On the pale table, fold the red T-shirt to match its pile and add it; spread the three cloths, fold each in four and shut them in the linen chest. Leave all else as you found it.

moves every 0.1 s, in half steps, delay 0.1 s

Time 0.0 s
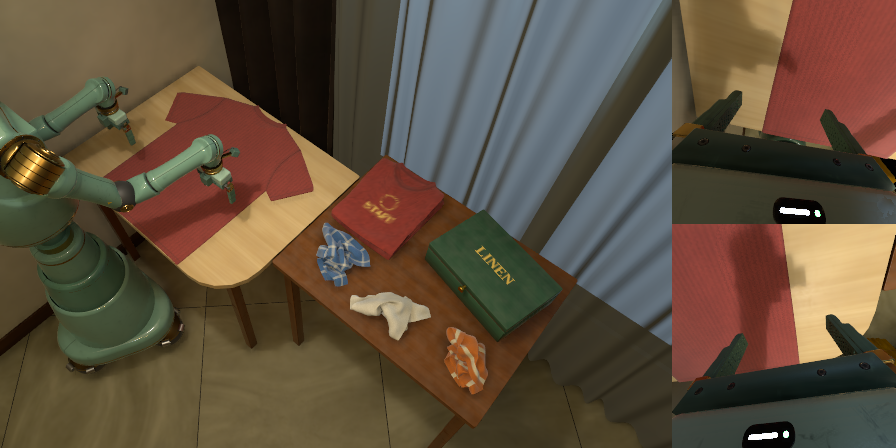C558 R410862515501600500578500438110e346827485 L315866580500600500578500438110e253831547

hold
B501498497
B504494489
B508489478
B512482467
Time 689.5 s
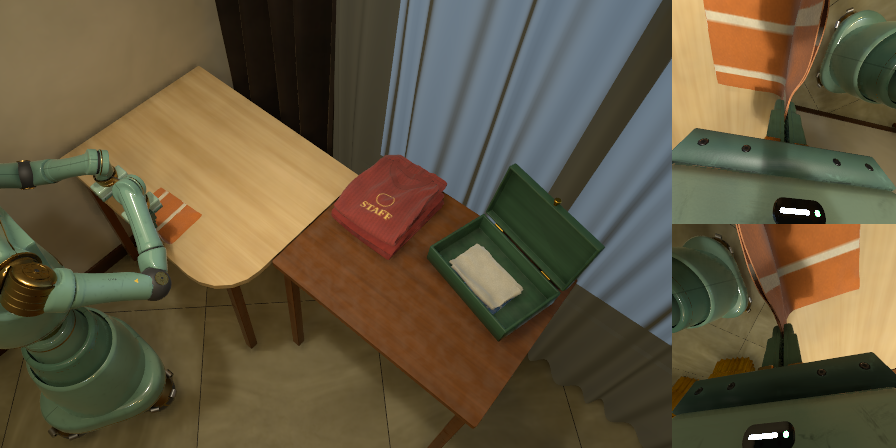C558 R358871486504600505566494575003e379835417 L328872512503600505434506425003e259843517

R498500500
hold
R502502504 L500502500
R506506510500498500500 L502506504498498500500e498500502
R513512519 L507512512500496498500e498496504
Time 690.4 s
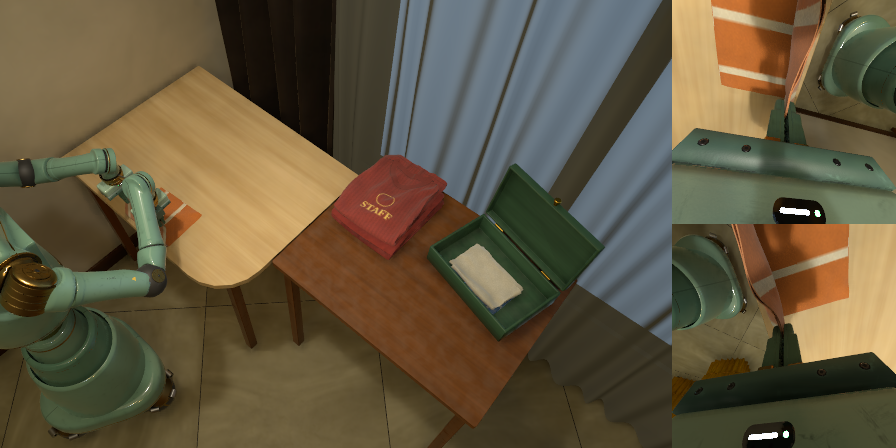C558 R364876495504600505564494577003e374837422 L332877518504600504437506423003e260841518

R534518544502496498500 L532518545500496498500
R532520543500496498500 L532520545502496498500
R530524539500496498500 L530524541502496498500
R526530535502496498500 L526530537e524498489
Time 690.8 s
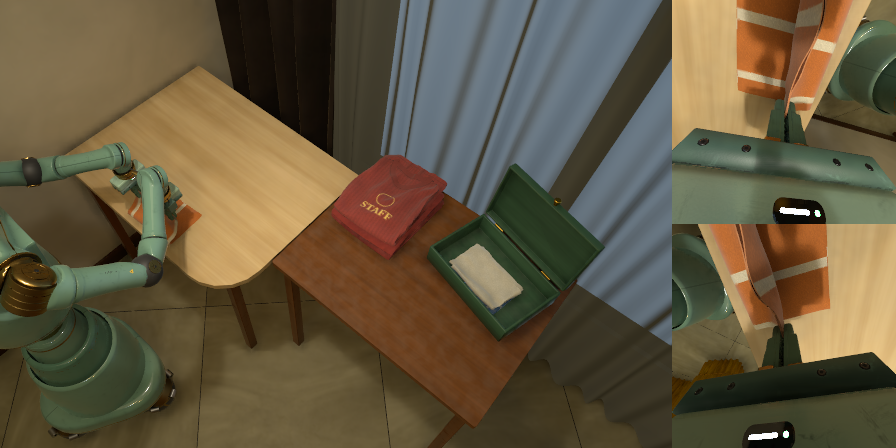C558 R370881503504600504562494578003e372835428 L338881526504600504439506421003e264840518

R523536531 L523538531500498498500e523500483
R521542529502498500500 L519542525500496500500e521498487
R519542525 L517542523
R517540523502498498500 L517540521
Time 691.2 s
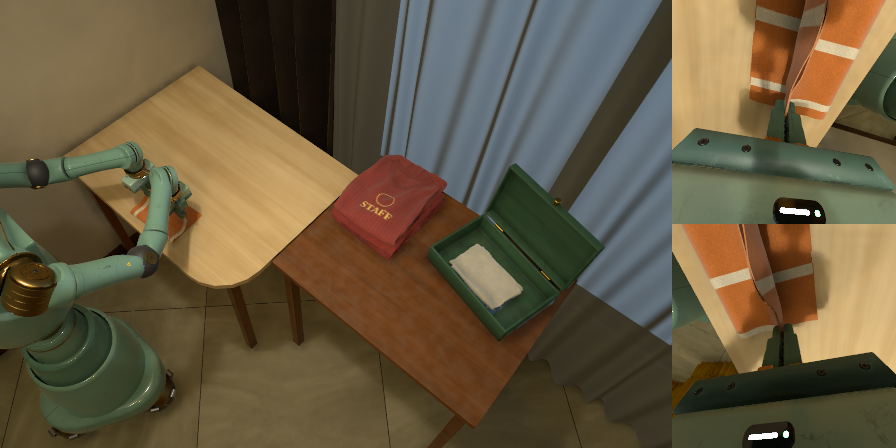C558 R376890510504600505560494579003e368833435 L343890534504600504440505420003e271838515

R515534521 L517534521
R513528519 L513530517
R511524516 L509524514
R506518510 L506516508
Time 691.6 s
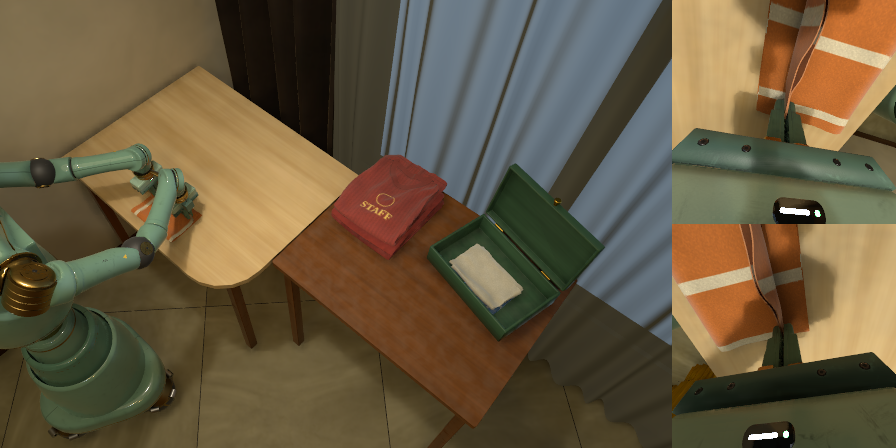C558 R378897514504600505560493580003e364830441 L346897538504600504441506420003e275836514

R504510504 L504510504
R500504502 L502506500
hold
L498502500
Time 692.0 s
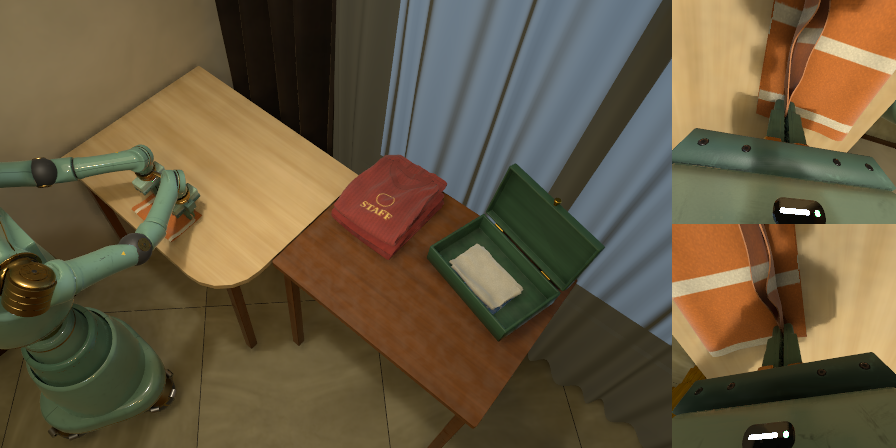C558 R379898515505600506560493580003e363830442 L347898538504600504440506420003e276835514

hold
hold
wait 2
L500500500502498498500
R502498500500500500510 L500500502502498498510
